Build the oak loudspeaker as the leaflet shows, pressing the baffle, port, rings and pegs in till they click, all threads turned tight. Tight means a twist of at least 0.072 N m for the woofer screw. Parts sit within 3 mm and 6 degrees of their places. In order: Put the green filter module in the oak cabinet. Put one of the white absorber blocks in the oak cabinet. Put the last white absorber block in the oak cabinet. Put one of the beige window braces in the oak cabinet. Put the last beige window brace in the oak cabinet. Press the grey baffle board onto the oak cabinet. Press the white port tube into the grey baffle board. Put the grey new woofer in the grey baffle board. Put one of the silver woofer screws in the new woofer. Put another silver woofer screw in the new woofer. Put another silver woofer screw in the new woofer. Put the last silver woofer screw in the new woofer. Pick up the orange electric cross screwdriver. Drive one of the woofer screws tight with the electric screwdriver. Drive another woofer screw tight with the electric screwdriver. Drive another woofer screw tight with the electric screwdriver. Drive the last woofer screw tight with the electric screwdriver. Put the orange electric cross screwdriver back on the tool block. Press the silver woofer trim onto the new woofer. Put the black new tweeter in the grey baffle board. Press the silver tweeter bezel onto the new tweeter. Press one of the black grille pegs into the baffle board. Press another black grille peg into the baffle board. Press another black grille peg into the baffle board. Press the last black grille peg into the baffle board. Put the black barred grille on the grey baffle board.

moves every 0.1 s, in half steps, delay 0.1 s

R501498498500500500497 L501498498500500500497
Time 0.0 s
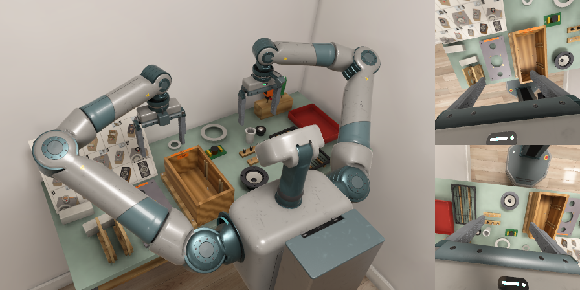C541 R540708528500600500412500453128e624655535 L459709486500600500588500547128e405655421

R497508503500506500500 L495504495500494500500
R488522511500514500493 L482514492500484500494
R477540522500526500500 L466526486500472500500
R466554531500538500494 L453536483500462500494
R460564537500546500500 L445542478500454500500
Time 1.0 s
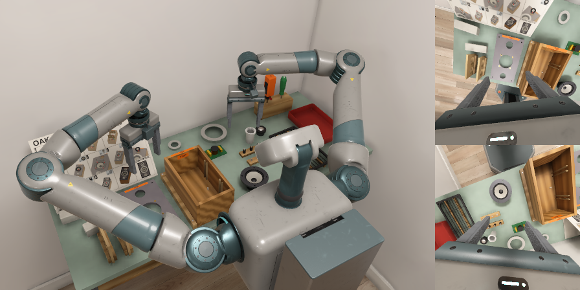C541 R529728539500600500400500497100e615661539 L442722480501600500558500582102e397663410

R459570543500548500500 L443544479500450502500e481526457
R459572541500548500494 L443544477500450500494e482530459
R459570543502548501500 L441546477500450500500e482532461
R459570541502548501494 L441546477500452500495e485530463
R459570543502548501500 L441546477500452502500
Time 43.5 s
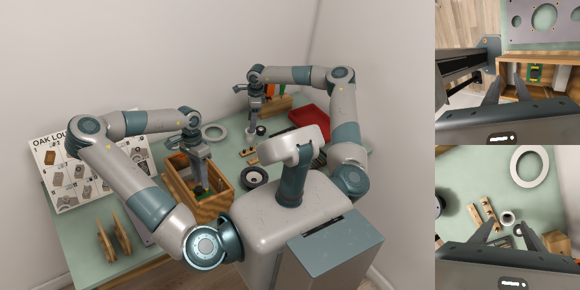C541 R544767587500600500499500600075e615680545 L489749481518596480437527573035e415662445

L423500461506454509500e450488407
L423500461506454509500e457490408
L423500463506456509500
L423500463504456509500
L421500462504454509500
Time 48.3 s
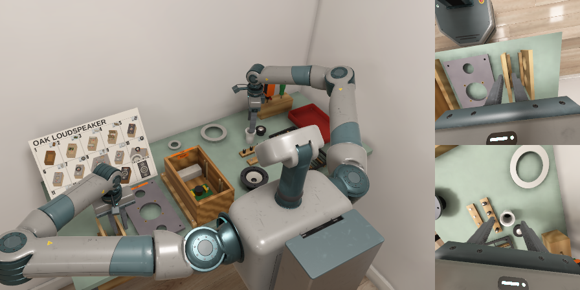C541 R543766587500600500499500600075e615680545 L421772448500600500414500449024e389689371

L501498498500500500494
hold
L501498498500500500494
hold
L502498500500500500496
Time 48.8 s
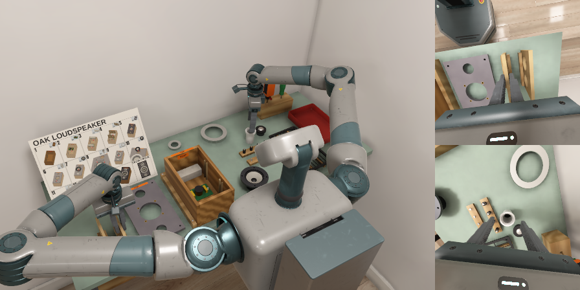C541 R543766587500600500499500600075e615680545 L421772448500600500414500449012e389689371

hold
L502498500500500500497
hold
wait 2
L501476498
L501454498
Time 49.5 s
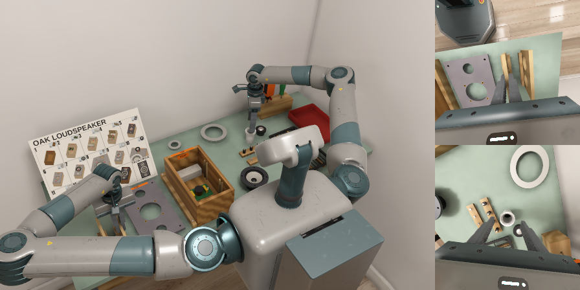C541 R543767587500600500499500600075e615680545 L421772448500600500414500449008e389689371

L502430500
L505420503e505468503
L517412519500510500500e504456524
L533412535500524500500e506440550
L548420552500536500500e505438573
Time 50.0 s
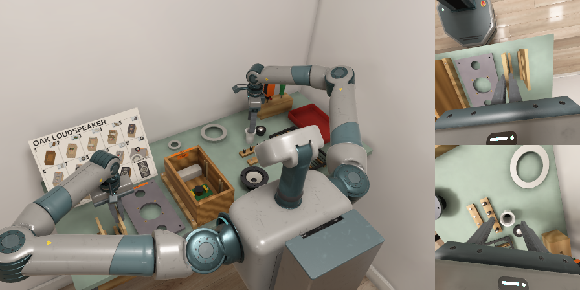C541 R543766587500600500499500600075e615680545 L422757450500600500412500452008e389684370

L556430562500542500500e510436590
L562436567500546500500
L562440569500546500500
L562442569500546500500
L562442567500546500500
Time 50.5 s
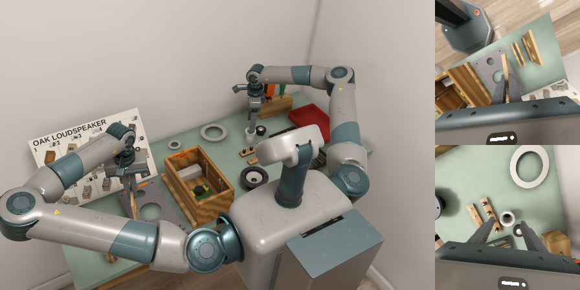C541 R543767587500600500499500600075e615679545 L434742464500600500402500482008e392671388

L562444567500546500500e531450591
L562446567502546500500
L562456569502546500500
L562466569502546500500
L562478567500546500500
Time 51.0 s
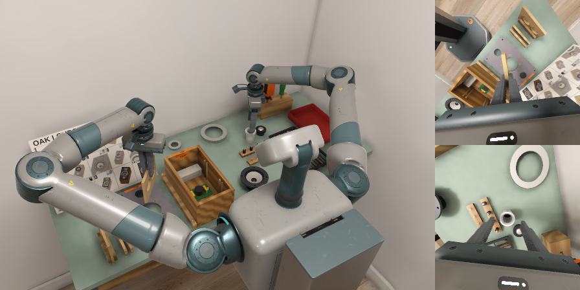C541 R543767587500600500499500600075e615680545 L447732479500600500401500517008e398661407

L562488567500546500500e536486590
L562494567502546500500e538492589
L560498568502546500500e540496587
L560498568502546500500e542502587
L560498568502546500500e544504586
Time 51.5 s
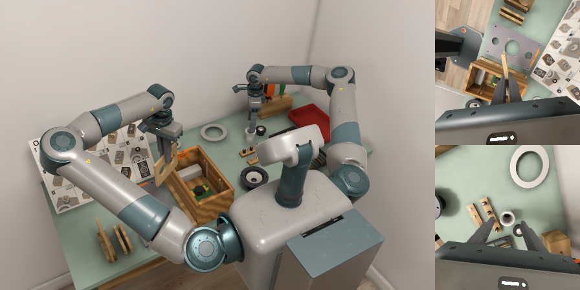C541 R543767587500600500499500600075e615679545 L460730494500600500413500549008e406658426

L562498567500546500500e545506584
L562498567502546500500e549508583
L560498568502546500500
L557502566502546500500
L551512556500540500500
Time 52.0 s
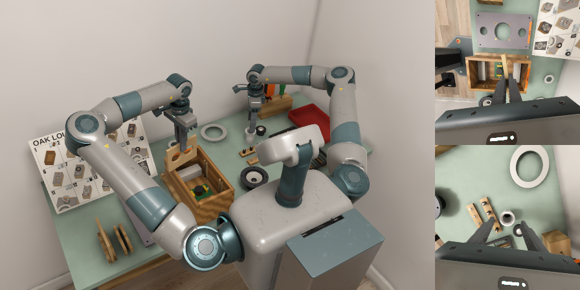C541 R544767588500600500499500600075e615679545 L473730509500600500435500576008e416658444

L539528542500530500500
L522534523502518500500
L509534510
L502522500
hold
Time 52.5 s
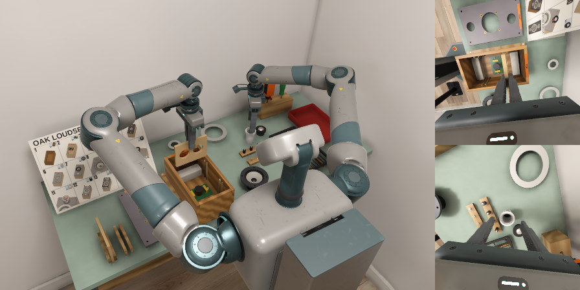C541 R544767588500600500499500600075e615679545 L479736517500600500449500586008e422663454

hold
hold
L500498498
hold
L497498497
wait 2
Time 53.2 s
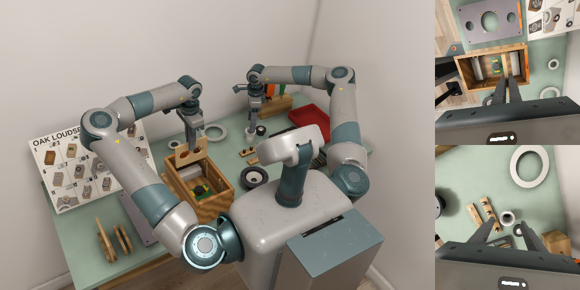C541 R544767588500600500499500600075e615679545 L479737517500600500449500586008e422664454

hold
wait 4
L499516496
L499534496
L499552496
L500556498e497528511
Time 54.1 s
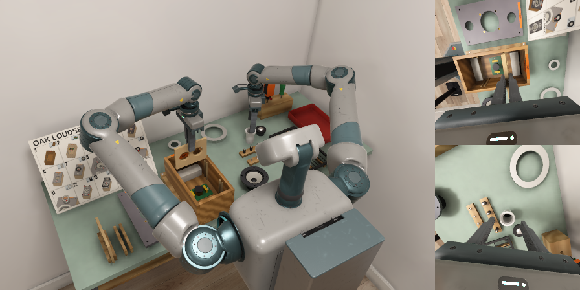C541 R544767587500600500499500600075e615679545 L479739516500600500449500586008e421665454

L500560498
L501560496
L501560496
L499560496
L500560498
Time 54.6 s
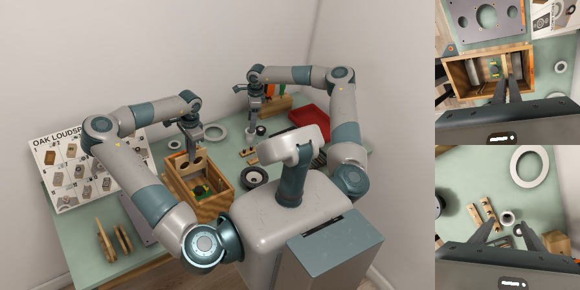C541 R544767587500600500499500600075e615679545 L479751516500600500449500586008e420671456

L499560496
L500550498
L500538498
L500528498
L501522496
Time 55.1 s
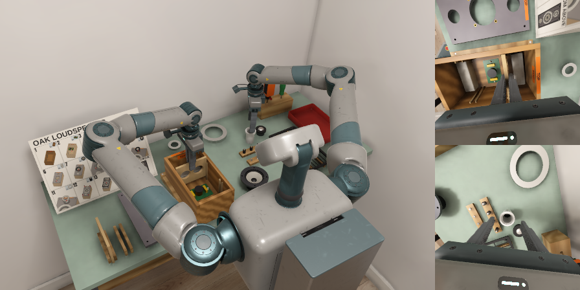C541 R543767588500600500499500600075e615679545 L479764516500600500449500586008e419678458

L501520496
L500516498
L500512498
Le505500505
hold
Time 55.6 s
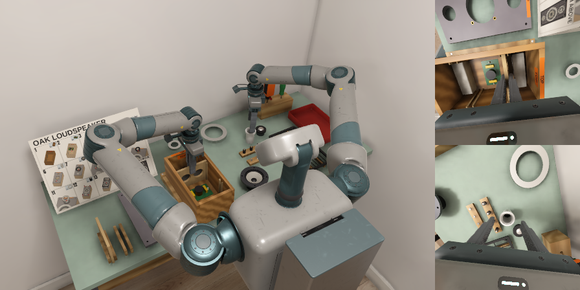C541 R544767588500600500499500600075e615679545 L479769516500600500449500586008e419681459

hold
hold
L499500496500500500516
hold
hold
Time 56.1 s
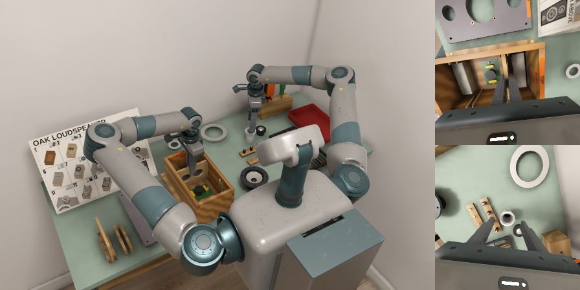C541 R544767587500600500499500600075e615680545 L479769516500600500449500586017e419680459

L500498498
L500494498
L500472498
L500444498
L499410496
